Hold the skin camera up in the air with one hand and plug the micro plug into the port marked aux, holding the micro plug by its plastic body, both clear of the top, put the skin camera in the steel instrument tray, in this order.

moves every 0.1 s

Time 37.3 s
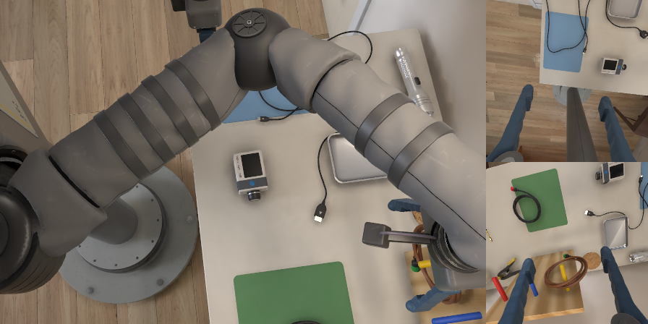C574 R557669264500600500491500600124e502629323 L484678353500600500509500400124e434607419

R500500500500500500471 L500500500500500500460
R504494502497502497500 L500504503497497499460
R509484506494505492500 L499510508493492496460
R516476514489506484500 L498517514488487494500
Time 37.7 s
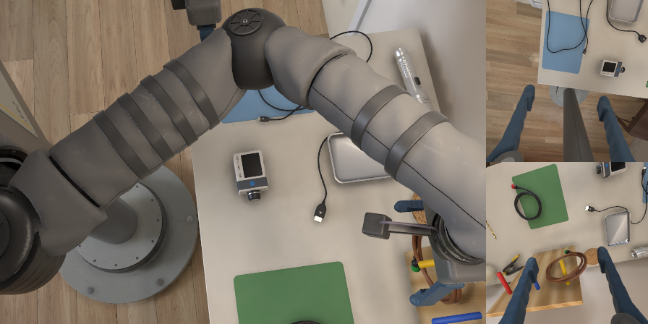C574 R559666265506600496495505600100e501630324 L484680354503600495515495401108e432609422

R520471523485505476500 L499522517485482493460
R524473529482502470500 L501524515484479494460
R526476532481497465500e472586508 L503524512485477496460
R526481530479491463500e474602488 L506522507487476498460
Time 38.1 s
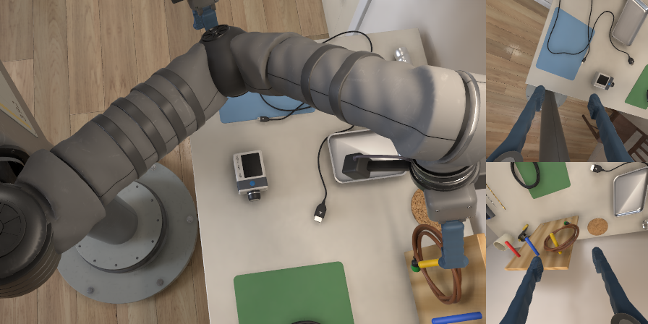C574 R568656275542587474503527596095e493651331 L484689360513597479539475411077e422623436

R524485526477486463500e480612460 L508520502490476500460
R522490523475481466500e484612434 L510517498493476502464
R519496520472477469500 L511515494495477503500
R515502518470474473500 L512514492496476504500
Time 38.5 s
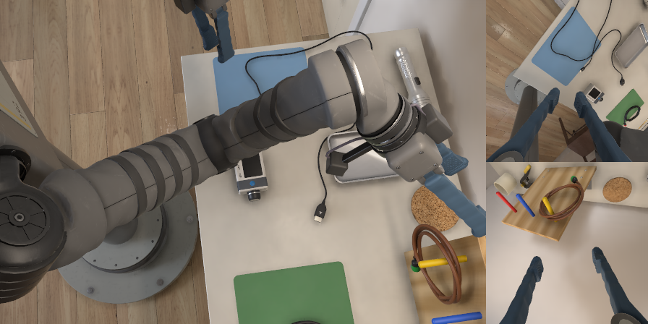C574 R575652283578551465500557582095e486689312 L488695359518595475564469429029e420632438

R511506517468474476500 L513513490497476504500
R507509516467473479500 L513512489498475505500
R503513516466473483500 L513511489498475505500
R498516515466473486500 L512511490498474505500
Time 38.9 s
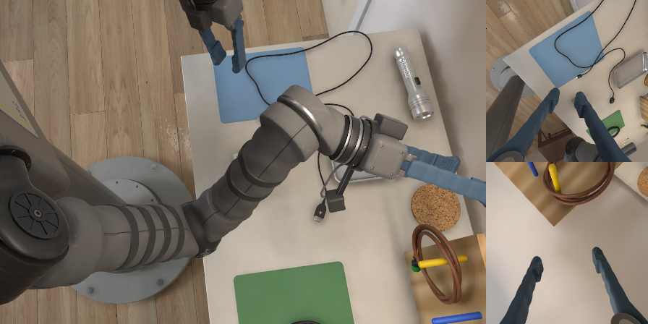C574 R577656288596518479495586551095e477711279 L492699355519596477584472454029e425636434

R494518515465473489500e473516398 L512511490497473505500
R490521515465473490500e475503396 L512512491497472505500
R486523516465473491500e476490396 L511512492496472504500
R482526516465472490500 L510512493495472504500
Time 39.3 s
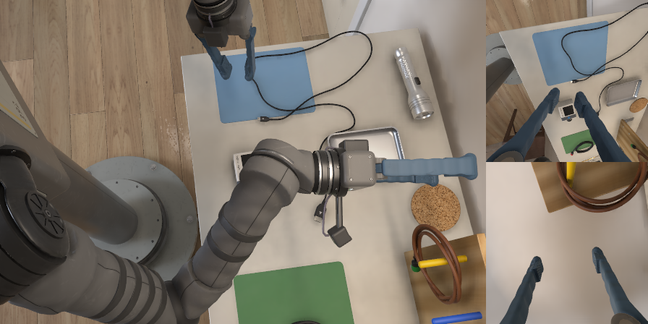C574 R573664294600503506497600509095e468714244 L497704352520596480596477487029e429641429

R478527516465472489500 L510512493494472504500e505521492
R475528515466472488500 L510512494494472503500e504522491
R472529514467472486500 L510513494495472503500
R470530514468472485500e487443425 L509512494495472503500
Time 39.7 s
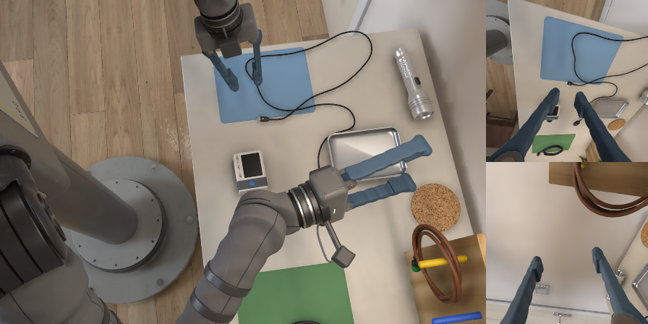C574 R564674300592497539516594469095e459703212 L500708350523595481596482523029e431648426

R467531513469472484500e493439435 L509512495495472502500
R464532513470472483500e495444448 L509512495495473502500
R461534512471472484500e492456463 L508511495495474501500
R460535511471472485500 L509511495495475501500
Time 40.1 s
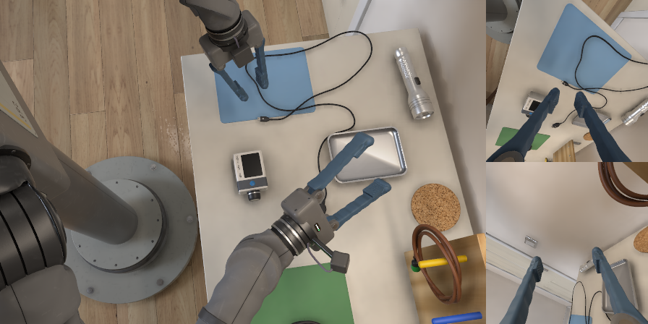C574 R553684304576499565543575450095e456684193 L503712348526595483585486551029e432654423

R459535509472472485500 L508511495496475501500
R458535507473471486500 L509511495497476500500
R456536505474470487500 L509511494497476500500
R455536503474469487500 L509512495497475500500
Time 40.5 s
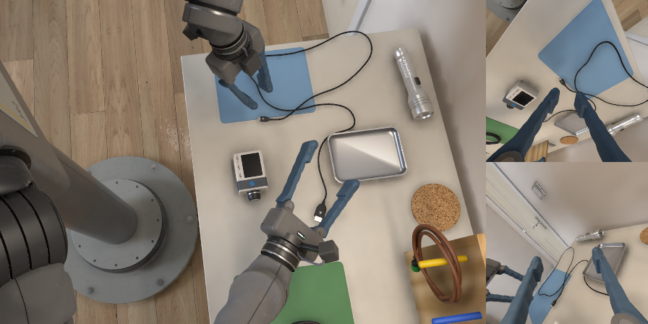C574 R536699307547516587576544451095e455673186 L507716346530594487562490577029e434659419

R453537502474467487500 L509512494497475501500e509501488
R453537500475465486500 L509514494497474501500e511492488
R452538498476463485500 L510515494496473501500e514487487
R454537496478464486500 L510516493496473501500e512493485
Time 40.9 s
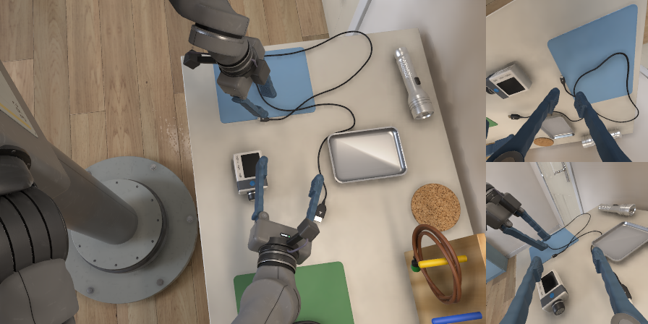C574 R518713307513538592596517479095e461663183 L510721344532595494534495594029e437658415

R458535495480466486500 L510515494496474502500e512494484
R465529495483470488500 L508513495496478502500e510497485
R473523496487476490500 L506511496497482501500e508497488
R482515496492484493500 L504507497498488501500e505498492
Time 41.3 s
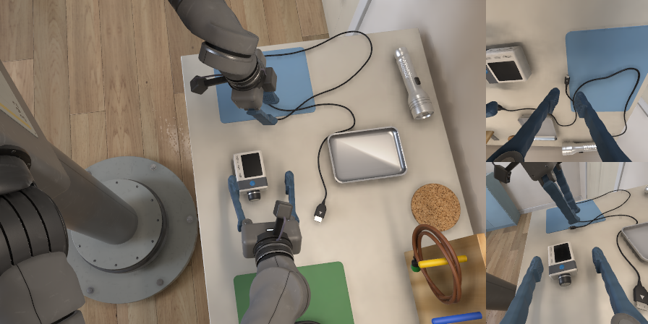C574 R506723305490555583599502512095e472655185 L513726342531595498508500600029e441657409

R491507498496491496500 L502504498e503498495
R497502499 L501501499500498500500
R500500500499499500500
hold
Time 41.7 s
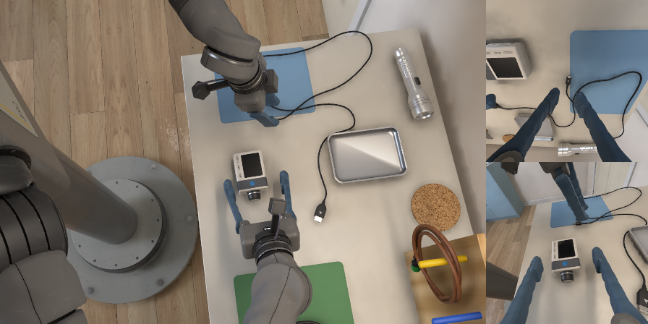C574 R505724305487557581599500517095e474653186 L513727341531595499504500600029e442656408

L500500500500500500490
R498505501 L500505500
R494513502 L501513500
R493520502 L501518500
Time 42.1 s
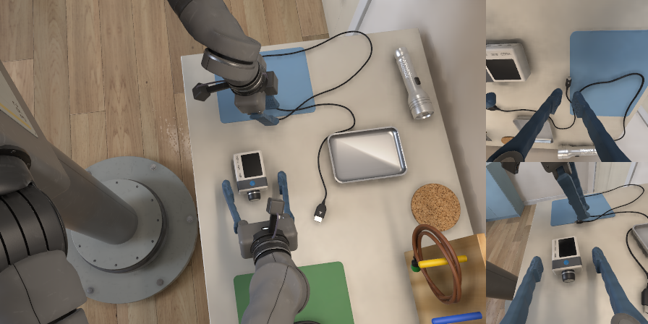C574 R504727305486558581599500517095e475654187 L513729341531595499504500600019e442657408

R495521501 L501519500
R498516501e499512503 L500516499e500503498
R500509500e501506502 L499512500500499500500e501497499
R500504500e502501501 L500506500e502495500
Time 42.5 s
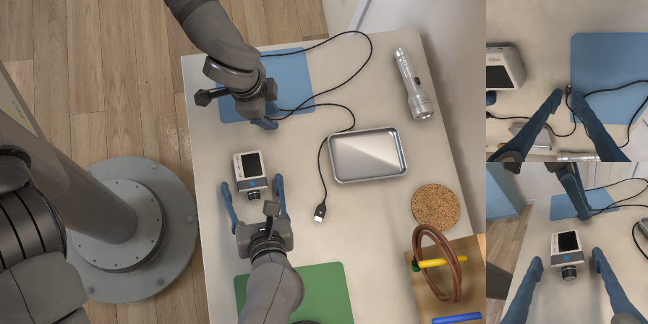C574 R503732305486557581599500517095e474658188 L513735341531595499504500600019e442659406

L500503501
R500500500
hold
hold
L500503500
hold
L500504500
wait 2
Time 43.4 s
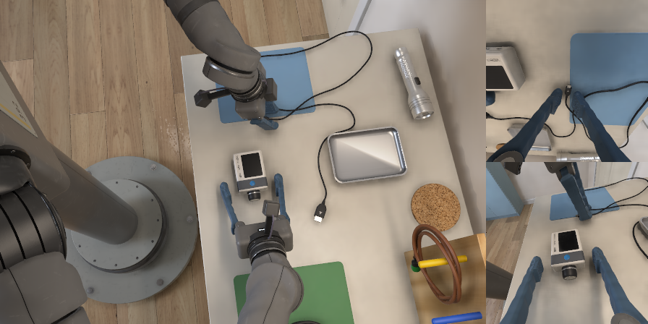C574 R503732305487558581599500516095e474658188 L513735341531595500503499600019e442658406

R500500500500499500460 L500504500499500500480
R500500500500499500460
R500500500500500500460
R500500500500500500460
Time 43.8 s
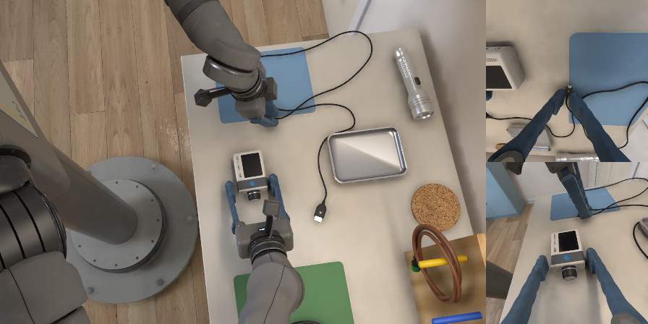C574 R503732305486558581599500517061e474658188 L513735342531595499503500600009e442658407

R500500500500500500460
R500500500500500500490
R501500500500500500490
R500500500500500500490
hold
R500500500
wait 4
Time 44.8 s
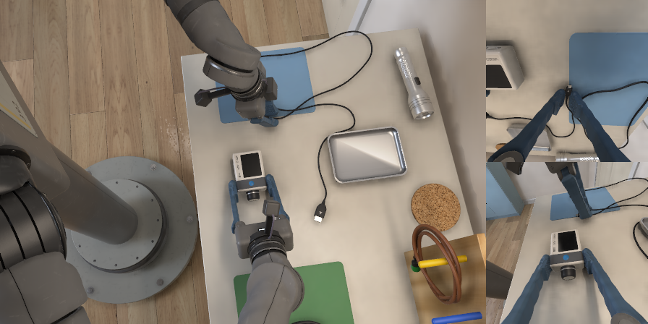C574 R503732305486557581599500517059e474658188 L514735342531595499503500600009e442658407

R502489502505506497500 L500492499498493501500
R504478504511513493500 L501481501496485501500
R506472508516519490500 L503472505495477501500
R510474512517523488500 L504472510495473502500
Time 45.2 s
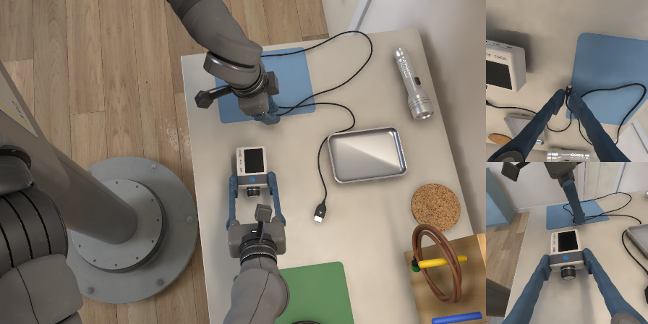C574 R504726307500549587600492504059e466660184 L514730342530595500488504599009e442657407

R515482518517524488500 L507478514494470503500
R517489523515524488500 L509486517494469503500e503491499
R517494526513523489500 L510491519494469503500e503490500
R516494526511523489500 L511493520494468503500e502493500
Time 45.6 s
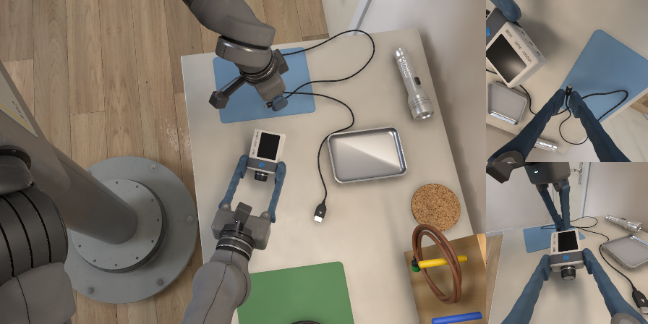C574 R509722313529532590595481476059e454673185 L516724347527596503456510589009e443653407

R515492523509522490500 L510492520493467503500
R515491521507522491500 L509492519492466503500
R514490520505522493500 L508491516492465503500
R514489521502523495500 L507491515493465503500
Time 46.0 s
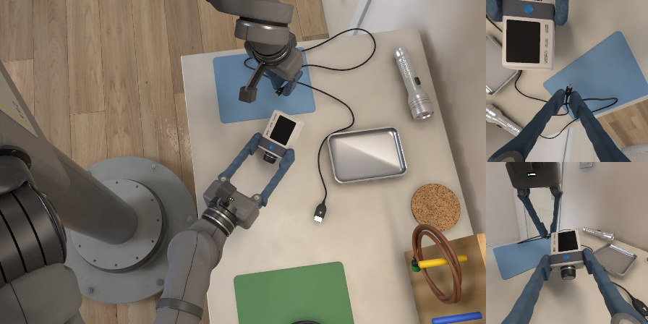C574 R515718322560516579579474445059e456685193 L520721355520598504420515558009e443653407

R514489521500523497500 L507493512493466503500
R514490522497523499500 L506495511493467503500e502499496
R513491522495524502500 L506496510492468503500e502496497
R512491522493524504500 L506497511492469503500
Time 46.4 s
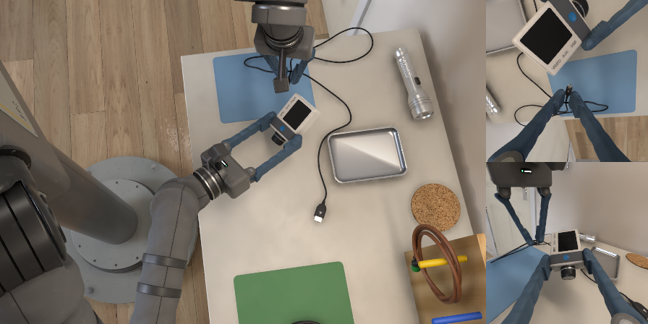C574 R520715329578515561562471427059e451704211 L522719358516599502404515523008e444653406

R511490521492522507500 L507498514492470503500
R510489519490521510500 L508499516493471503500
R508488517489519514500 L508498517494473503500
R506488515489516515500 L507497514495475502500
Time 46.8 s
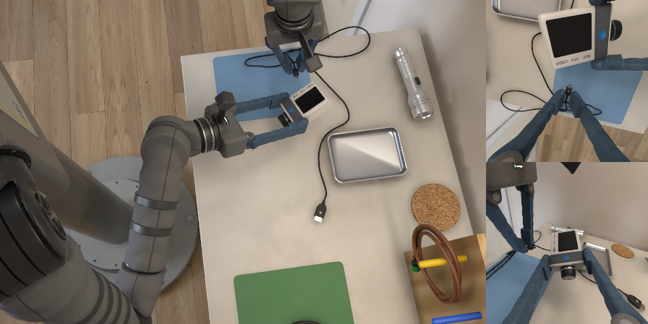C574 R524711337590531531541467415059e445720241 L525718364511599497402510481008e444654405

R504489511490512514500 L506495505496481501500
R502491507492508511500 L504494495497486501500
R501494504495505507500 L502492486498492501500
R500497502 L501492482499496500500
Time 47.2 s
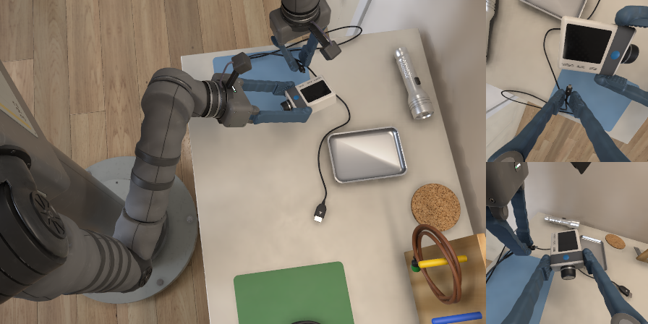C574 R525707340587547517536464414059e443724265 L527716364510599495408507461009e445653404

L500495486
hold
R500500500500500500500
hold
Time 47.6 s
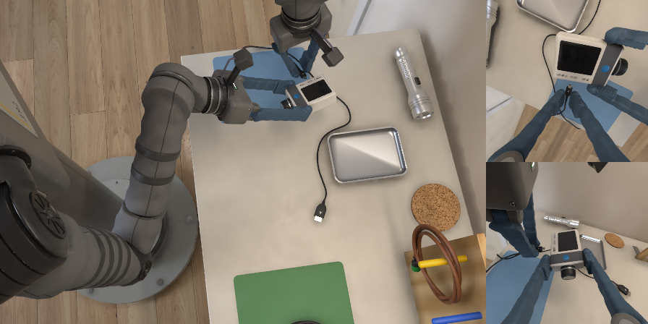C574 R525707340587547516535464414059e442724266 L527714360510599495409508460009e446653402

L500500500
hold
hold
hold
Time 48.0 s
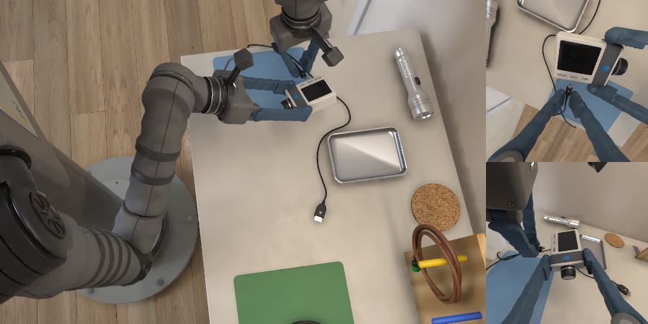C574 R525707340587548516535464414059e442724266 L527714360510599495409507460009e446653402

hold
hold
hold
hold
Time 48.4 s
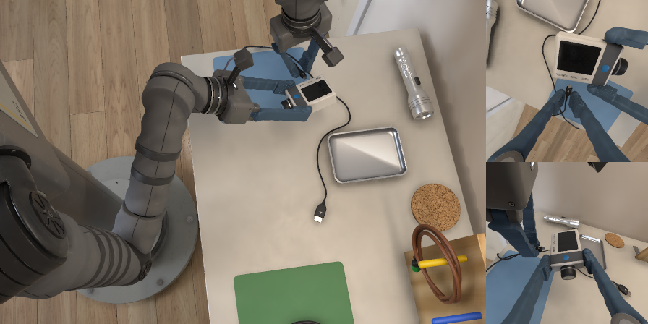C574 R525707340587548516535464414059e442724266 L527714360510599495409508460009e446653402

hold
hold
hold
hold
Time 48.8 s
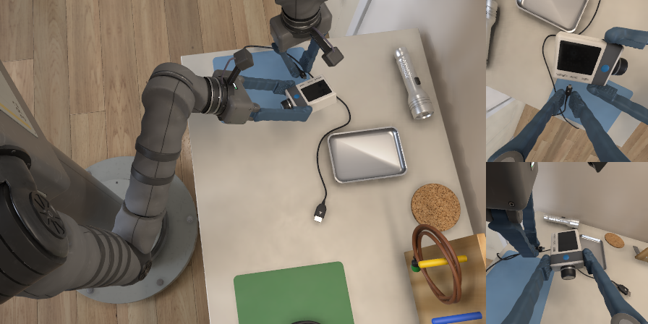C574 R525707340587548516535464414059e442724266 L527714360510599495409508460009e446653402

hold
hold
hold
hold
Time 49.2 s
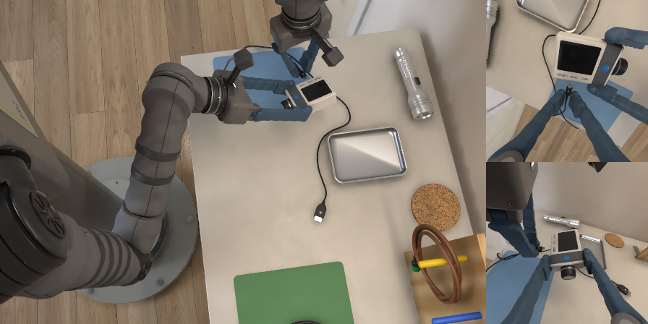C574 R525707340587548516535464414059e442724266 L527714360510599495409508460009e446653402

hold
hold
hold
hold
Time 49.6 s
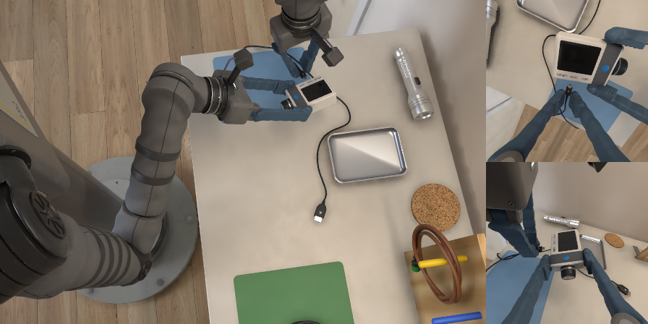C574 R525707340587548516535464414059e442724266 L527714360510599495409508460009e446653402

hold
hold
hold
hold
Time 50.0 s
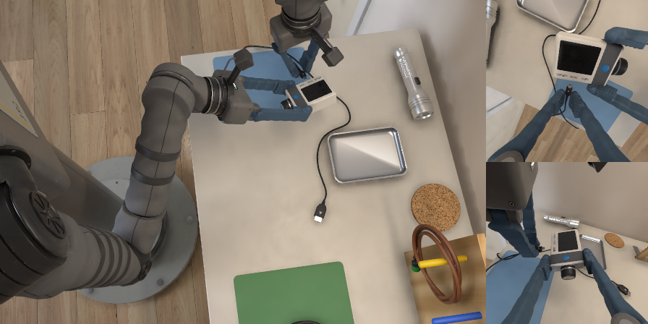C574 R525707340587548516535464414059e442724266 L527714360510599495409508460009e446653402

hold
L501499498501498497500
L502499495503496494500e498496506
L501500495503496494500
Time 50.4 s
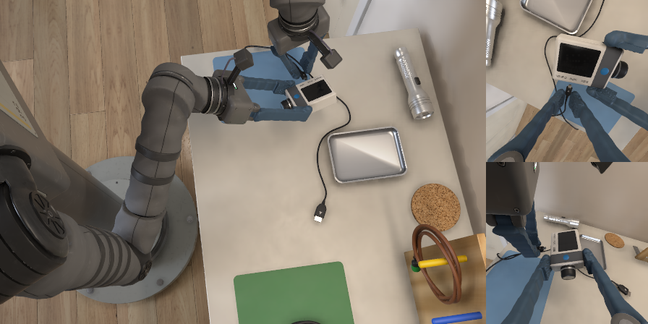C574 R525707340587548516535464414059e442724266 L527714359515599498410512458009e445653403

L501499496502497495500
L501499496
L502498495
L502498495
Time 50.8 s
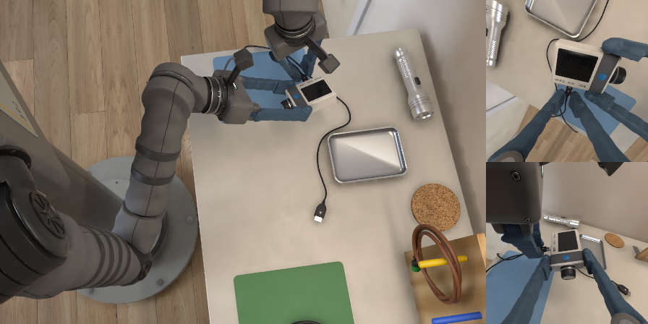C574 R525707340587548516535464414059e442724266 L528714358518598499411516456009e445652404

L502498496
L501498497
L501499497
R499500501 L501499497
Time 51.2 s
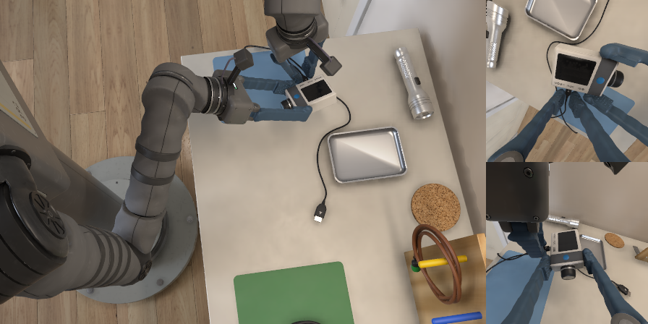C574 R525707340587548516535464414059e442724266 L528713357518598499411516456009e446652403

R499500502501499500500 L502499497
R499500503 L502499497499500499500
R498500503501498501500 L502499496
hold
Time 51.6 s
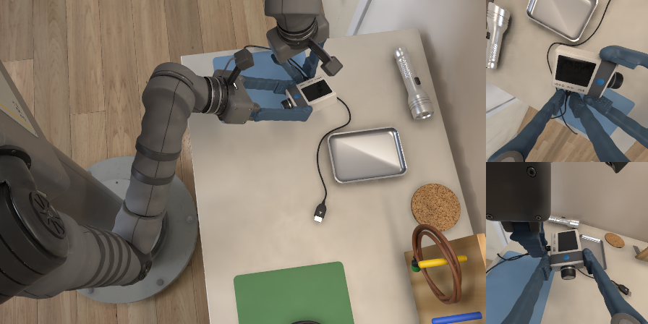C574 R526707340587548516535464413059e443724266 L528713356518598498412516456009e446652402

R498500503 L501499496
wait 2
R497500504 L501499495499501500500
R497500505501497501500 L502499493498501499500
R496501506 L502499492
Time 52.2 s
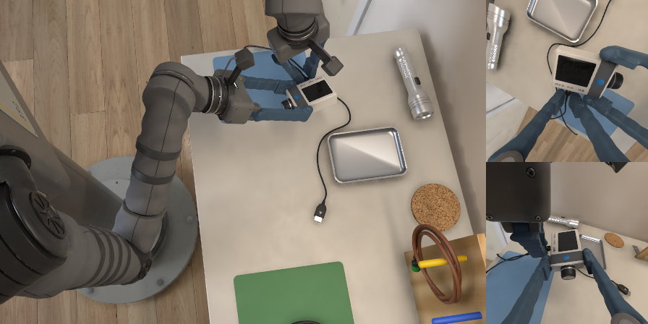C574 R526707340587548515535464413059e442724267 L529713356519598498412516456009e446652402

R496501507502496501500 L503498491498501499500
L502498490
R495501507 L502497490
R495502507
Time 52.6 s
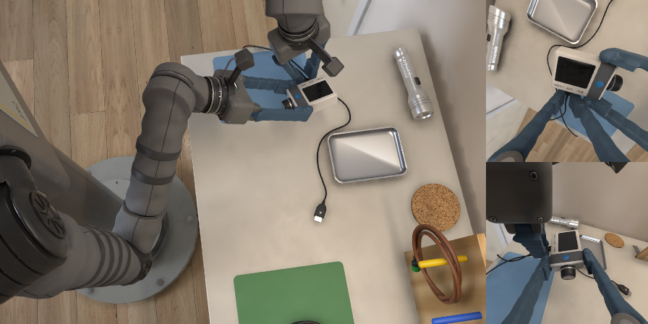C574 R526707340587547515535465413059e443724267 L529713355519598497412516456009e446653402

hold
R496502505 L501498494500501500500
R497501504500497501500 L500498495
R497501503 L500498496500501500500
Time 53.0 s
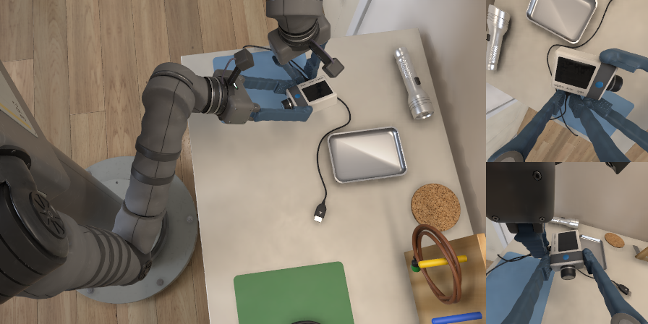C574 R526707340587547516535465413059e442724267 L529713355518598498412516456009e446652401

R498501503500498501500
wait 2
L500498497
R498502503500498501500 L500498498
R497502504 L500497497
R497503505500497501500 L501497495499501499500
R497503506501496502500 L502496493498501499500
L502496492
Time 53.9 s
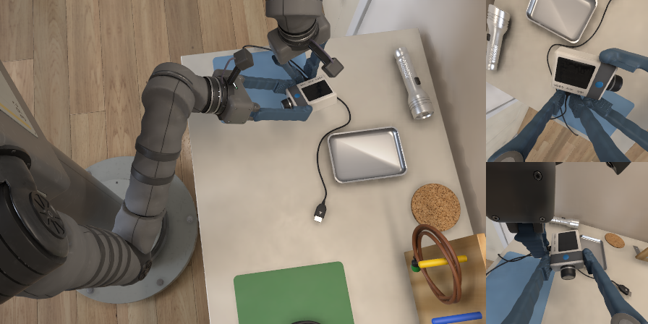C574 R526707340587547516535465413059e443724266 L529713356519598498412516456009e446652402

R496503507 L502496491
L502496491498501499500
hold
hold
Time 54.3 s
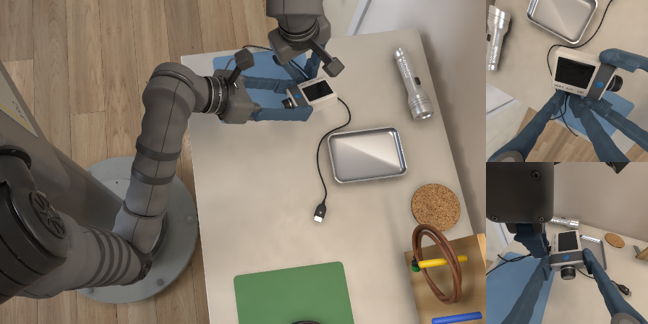C574 R526707340587547516535465413059e443724267 L529713356519598498412516456009e446652402

R496503505500497502500 L500496493499501499500
R497502503500498501500 L500497495500501500500
L500497496
L500497496500500500500
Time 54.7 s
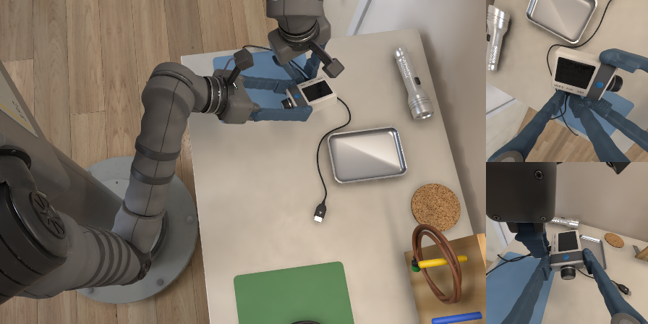C574 R526707340587547516535465413059e442724267 L529713355518598498411516456009e447652401

R498502503
hold
hold
L500498497502502501500
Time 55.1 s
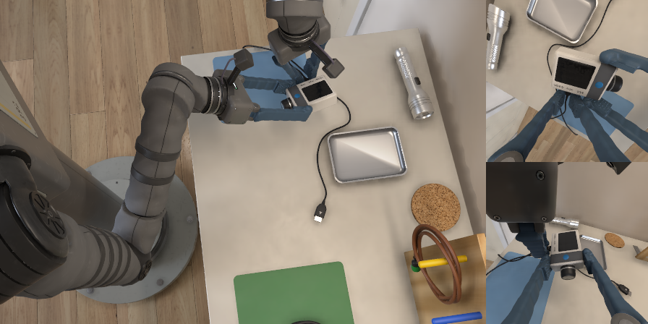C574 R525707340587547516535465413059e442724266 L529713355518598499412516456009e447652401

L500497498504503503500
R498503505500497502500 L501496496
R497503506 L502496494501502501500
R497503507501496502500 L502496492499502499500
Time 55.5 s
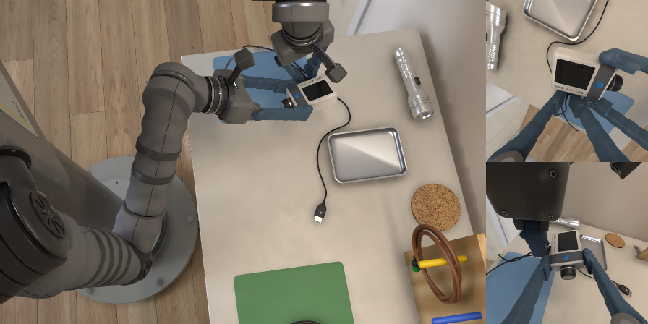C574 R526707340587547516535465413059e443724267 L529713356515599503410515458009e448649398

R496504507 L502496490498502498500
R495504507501495502500 L502496490497501499500
R495503508 L502496490497501499500
R495503508
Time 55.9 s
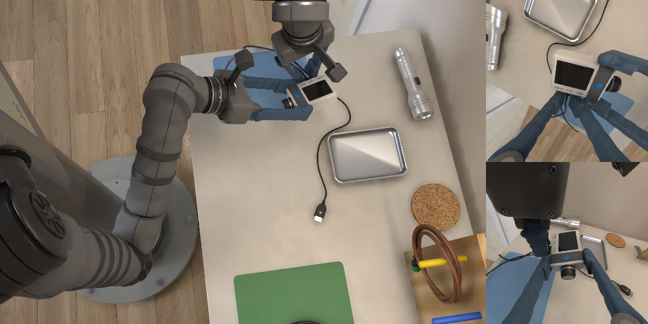C574 R526707341587547517535466413059e443724266 L529713355516599502410515458009e448649399

hold
R496503506500496502500 L501496492499501499500
R496502504500497502500 L500497493500501500500
R497502503499498501500 L500497495
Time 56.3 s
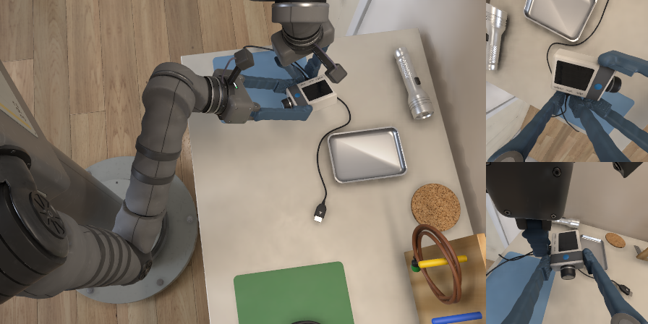C574 R525707340586548516535465413059e443724267 L529712355516599503410515458009e448649398

R498501502 L499498497500501500500
R498502502 L499498498500501500500
hold
R499502501500499501500 L500498497
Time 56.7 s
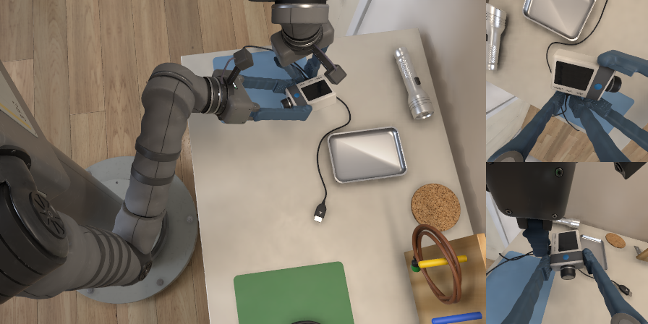C574 R525707340586548517536465413059e443724266 L529712355515599503410515459009e448649398

hold
hold
R500501500499500500500 L500500499500500500500
R500500499499501500500 L500501500501500501500
R500500498
